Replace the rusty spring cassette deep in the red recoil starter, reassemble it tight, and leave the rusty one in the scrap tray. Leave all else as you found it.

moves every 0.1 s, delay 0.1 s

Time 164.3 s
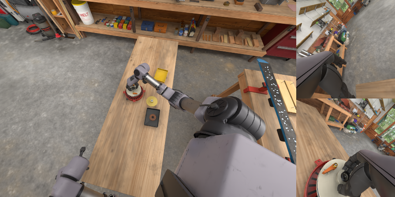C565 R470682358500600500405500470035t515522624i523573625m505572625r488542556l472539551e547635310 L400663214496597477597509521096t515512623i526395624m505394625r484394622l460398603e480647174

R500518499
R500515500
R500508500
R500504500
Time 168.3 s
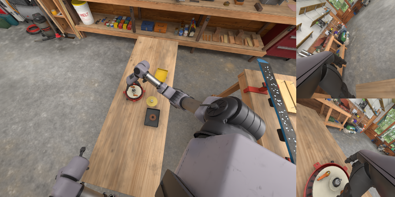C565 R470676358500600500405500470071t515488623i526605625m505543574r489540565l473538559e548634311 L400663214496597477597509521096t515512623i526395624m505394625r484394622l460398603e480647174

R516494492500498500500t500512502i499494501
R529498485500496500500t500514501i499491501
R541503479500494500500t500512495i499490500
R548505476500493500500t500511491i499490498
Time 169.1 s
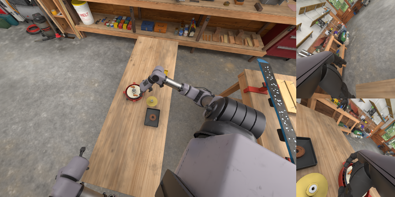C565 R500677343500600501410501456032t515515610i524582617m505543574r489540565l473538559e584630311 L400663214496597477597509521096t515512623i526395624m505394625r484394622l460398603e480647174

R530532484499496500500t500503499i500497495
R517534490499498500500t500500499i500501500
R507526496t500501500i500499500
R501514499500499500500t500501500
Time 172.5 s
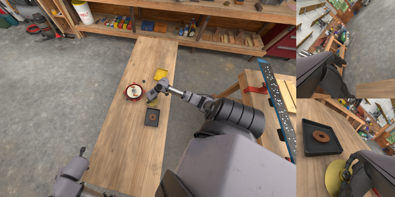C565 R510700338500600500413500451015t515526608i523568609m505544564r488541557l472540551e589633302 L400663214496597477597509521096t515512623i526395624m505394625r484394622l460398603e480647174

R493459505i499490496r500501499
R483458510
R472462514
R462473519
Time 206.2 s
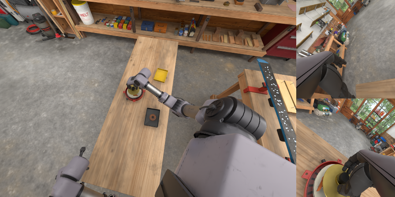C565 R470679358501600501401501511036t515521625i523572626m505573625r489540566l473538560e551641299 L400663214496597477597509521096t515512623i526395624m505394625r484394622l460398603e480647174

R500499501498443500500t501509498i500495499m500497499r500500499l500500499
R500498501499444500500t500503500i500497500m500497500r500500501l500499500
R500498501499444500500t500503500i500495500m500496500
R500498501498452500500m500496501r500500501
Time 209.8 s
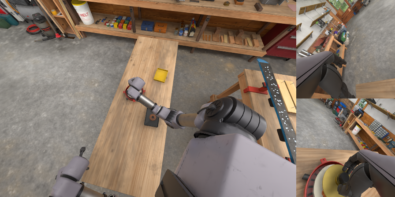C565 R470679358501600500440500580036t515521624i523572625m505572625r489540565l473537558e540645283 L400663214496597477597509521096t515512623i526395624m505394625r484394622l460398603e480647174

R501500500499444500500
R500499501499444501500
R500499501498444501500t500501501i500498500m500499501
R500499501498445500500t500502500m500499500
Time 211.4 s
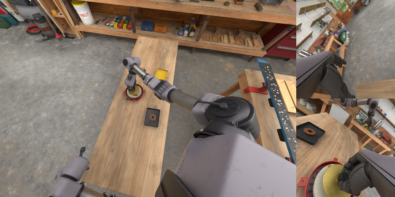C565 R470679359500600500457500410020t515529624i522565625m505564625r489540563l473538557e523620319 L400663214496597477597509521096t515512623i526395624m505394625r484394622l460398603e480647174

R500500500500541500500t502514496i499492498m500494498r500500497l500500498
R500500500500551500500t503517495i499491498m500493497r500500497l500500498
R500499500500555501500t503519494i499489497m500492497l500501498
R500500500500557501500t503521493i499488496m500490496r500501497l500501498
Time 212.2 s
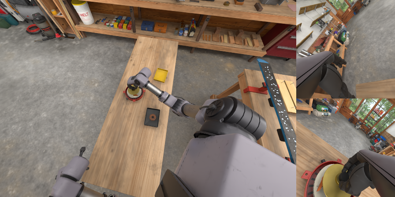C565 R470680359500600499405501532019t514530624i522565625m505564625r488541557l472539552e551641300 L400663214496597477597509521096t515512623i526395624m505394625r484394622l460398603e480647174

R500499501501557500500
R500499501501557499500
R500499500501557499500
R500499500501556498500
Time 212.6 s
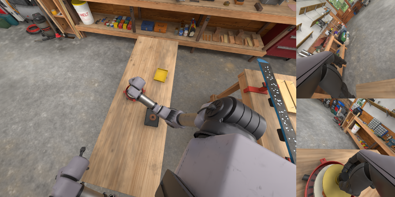C565 R470680359499600498461501592019t514530624i522565625m505564624r488542556l472539551e541645283 L400663214496597477597509521096t515512623i526395624m505394625r484394622l460398603e480647174

R500499500501556498500
R500499500501556498500
R500498500500557499500t504522493r500501500l500501500
R500498500500554499500t503517495i499491498m500493498
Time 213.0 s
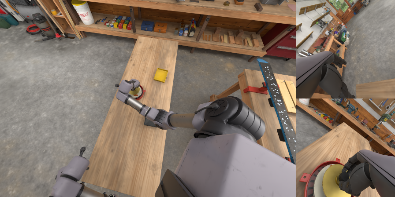C565 R470680359499600500541501591019t514530624i522565625m505564624r488542556l472539551e524640281 L400663214496597477597509521096t515512623i526395624m505394625r484394622l460398603e480647174

R500498500500547499500t501506498i500497499m500498499
R499498500500536499500t500501500i500499500m500499500r500499500l500499500
R500498500500521499500i500499500
Rt500501500
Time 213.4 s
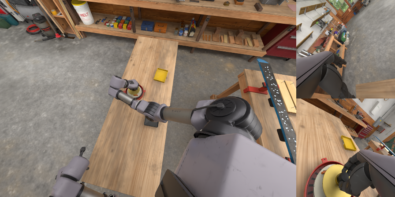C565 R470679359500600500587500550022t514528624i522566625m505565625r488542556l472540551e509629290 L400663214496597477597509521096t515512623i526395624m505394625r484394622l460398603e480647174

R500500499499501500500m500498499
Rt500503499i500498499
Rm500498499
R500500499500497500500t500501499i500500499m500500499
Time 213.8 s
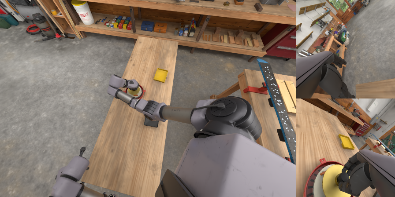C565 R470679359500600500588500548023t514528624i522566625m505565625r488542556l472539551e508628291 L400663214496597477597509521096t515512623i526395624m505394625r484394622l460398603e480647174

R500500500500486500500t500497499i500504499m500504499
R500500500500473500500t501494500i501507500m500507500r500499504l500499503
R500500499500458500500t501493500i501507500m500508500r500499505l500499505
R500500499500449500500t501496501i500503501m500504501r500498506l500498505
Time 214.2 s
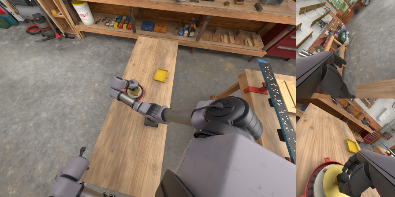C565 R470679359500600499572500570032t515524624i523571625m505570625r488541558l473538553e512632288 L400663214496597477597509521096t515512623i526395624m505394625r484394622l460398603e480647174

R501500500500444500500r500499506l500499505
R502500501501444501500
R501500500501444501500i500499500m500499500r500500503
R501500500500444501500l500500501
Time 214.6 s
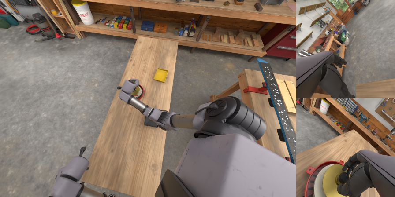C565 R470679359501600499499501600037t515521624i523573626m505573625r489540565l473537558e528642280 L400663214496597477597509521096t515512623i526395624m505394625r484394622l460398603e480647174

R501499501500443501500
R501499501500444501500
R500499500500443501500
R500500500499444501500
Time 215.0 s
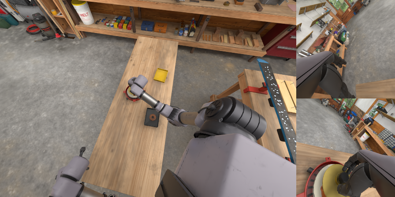C565 R471679358501600501425501566036t515521624i523572626m505572625r489540566l473537559e545645286 L400663214496597477597509521096t515512623i526395624m505394625r484394622l460398603e480647174

R500499501498444501500
R500499502498443501500t500502500i500498500m500498500
R501499502499443501500t500504500
R501499501499443501500t500509498i500495499m500496499r500501498l500501499
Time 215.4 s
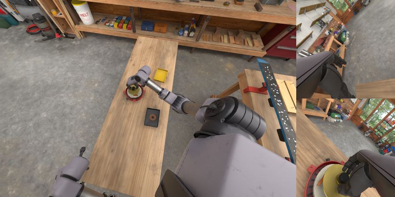C565 R471680359501600501400501490034t515522624i523572625m505571625r489540566l473537559e551639304 L400663214496597477597509521096t515512623i526395624m505394625r484394622l460398603e480647174

R500499501498444500500t500502500i500497500m500498500r500500501l500500501
R500498502498444500500t500503500i500495500m500495500r500500501l500500501
R499497501498452500500t500501501l500500501
R500498500499463499500t500503500i500500499m500495500
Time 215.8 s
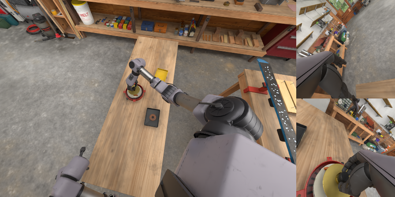C565 R471679359499600501437500422025t515527624i522568626m505567625r489540566l473537560e535627316 L400663214496597477597509521096t515512623i526395624m505394625r484394622l460398603e480647174

R501499499499478499500t500504500i500501500m500496500
Rt500508498i500494499m500497499r500500499l500500499
Rt501515495i499490498m500494497r500500497l500500497
Rt501514496i499491498
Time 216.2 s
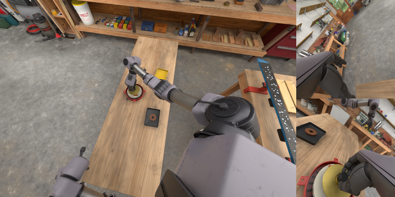C565 R471679359499600500460499408022t515529624i522567625m505565626r489540566l473538559e523619319 L400663214496597477597509521096t515512623i526395624m505394625r484394622l460398603e480647174

R501500500500502499500t502519494i499490497m500492496r500500497
R501501500500511499500t504531487i499484494m500486493r500500497l500500498
R501503500500522500500t506542478i498477491m500480490l500500498
R501505500500531500500t507544476i498476491m500479490r500500497l500500498
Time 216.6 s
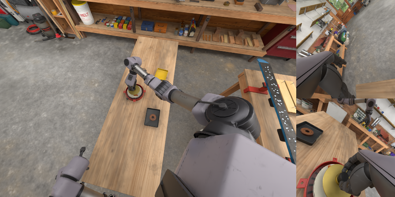C565 R471679359500600500450500413019t514530624i522566625m505564624r489540562l473538556e525621319 L400663214496597477597509521096t515512623i526395624m505394625r484394622l460398603e480647174

R501506500500537500500m500479490r500500497l500500498
R501505499500543500500t508541477l500501498
R501504499500547500500r500501498l500501498
R501504499500549501500
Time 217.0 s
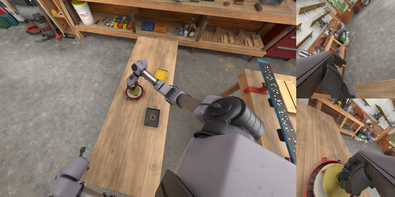C565 R471680359501600500412501453018t514532623i522566625m505563624r489540558l473538553e541631314 L400663214496597477597509521096t515512623i526395624m505394625r484394622l460398603e480647174

R501504499500550501500r500501498l500501498
R501504499500550500500
R500504500500547500500
R500504500501541500500i498475490m500480490r500502499l500501499
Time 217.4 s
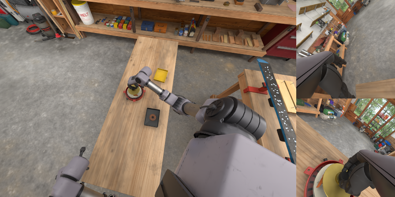C565 R471680359500600499402501522017t515532623i522565625m505563624r488541556l472539551e552640302 L400663214496597477597509521096t515512623i526395624m505394625r484394622l460398603e480647174

R501504500501532500500
R501504500500527500500
R501504500500527499500
R501504500500527499500
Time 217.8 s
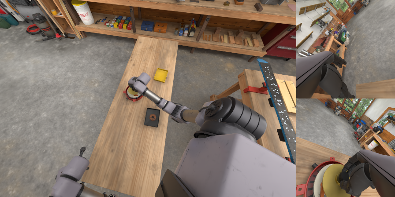C565 R471680359499600499422500563017t513531623i522565625m505563624r488543556l472540551e550644291 L400663214496597477597509521096t515512623i526395624m505394625r484394622l460398603e480647174

R501504500500526499500t510542476i498477490
R502504500500520499500
R502505500500514499500
R501500500500497500500t513543476i498478491
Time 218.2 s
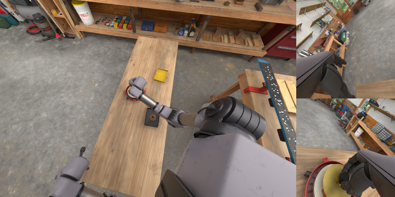C565 R471680359500600500445500584017t510531623i522564624m505563624r488543556l472540551e543645284 L400663214496597477597509521096t515512623i526395624m505394625r484394622l460398603e480647174

hold
hold
hold
hold
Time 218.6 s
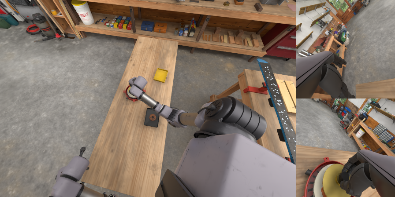C565 R471680359500600500441500581018t512531623i522564625m505563624r488543556l472540551e544645284 L400663214496597477597509521096t515512623i526395624m505394625r484394622l460398603e480647174

Rt509530487i499485495m500486494
R500499500t502507498i500496499m500496499
Rt500499500i500501500m500501500
R500499500
R500498500500500500500
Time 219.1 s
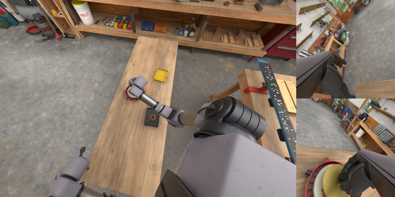C565 R471680359500600500441500581022t511529623i522566625m505565625r488543556l472540551e544645285 L400663214496597477597509521096t515512623i526395624m505394625r484394622l460398603e480647174

R500496500t501500500i500500499m500500499
R500490500t500497500i500503500m500503500
R500483500t502491500i501507500m500508500r500498504l500499503
R504473500t503488500i501512500m500512500r500499505l500499504
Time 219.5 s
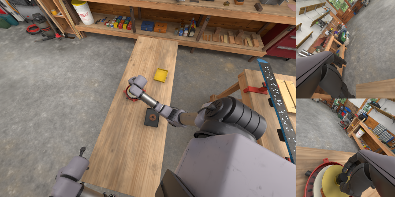C565 R471677359500600500441500581026t512527623i522569625m505568624r488543556l472540551e544645285 L400663214496597477597509521096t515512623i526395624m505394625r484394622l460398603e480647174

R509465500i501509500m500509500r500499505l500499505
R520465499t502496501i500504501m500504501r500499506l500499505
R529469499i500499501m500500501l500499504
R534473499i500498500r500499504l500499503
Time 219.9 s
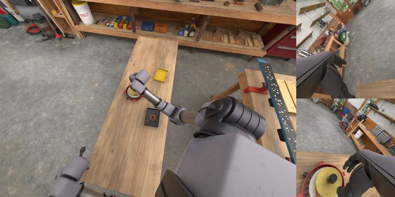C565 R477663359499600500441500581047t515516624i523579626m505578625r489541563l473538557e547645288 L400663214496597477597509521096t515512623i526395624m505394625r484394622l460398603e480647174

R533475499
R526481499
R517487499l500500501
R509493500
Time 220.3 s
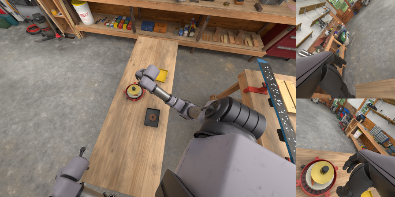C565 R489653358500600500441500581045t515517624i523577625m505577625r489540566l473538559e562643296 L400663214496597477597509521096t515512623i526395624m505394625r484394622l460398603e480647174

hold
hold
hold
hold
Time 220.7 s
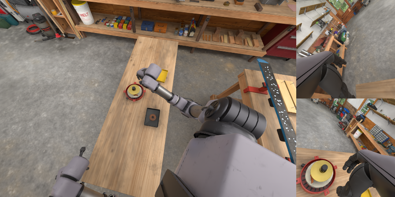C565 R491652358500600500441500581045t515517624i523577625m505577625r489540566l473538560e565641298 L400663214496597477597509521096t515512623i526395624m505394625r484394622l460398603e480647174

hold
hold
hold
hold
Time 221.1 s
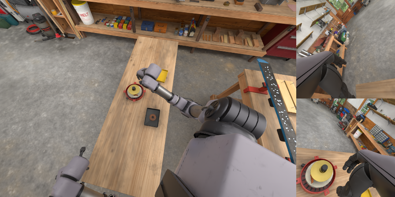C565 R491652358500600500441500581045t515517624i523577625m505577625r489540566l473538560e565641298 L400663214496597477597509521096t515512623i526395624m505394625r484394622l460398603e480647174

hold
hold
hold
hold
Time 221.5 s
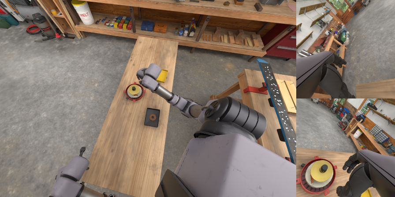C565 R491652358500600500441500581045t515517624i523577625m505577625r489540566l473538560e565641298 L400663214496597477597509521096t515512623i526395624m505394625r484394622l460398603e480647174

done
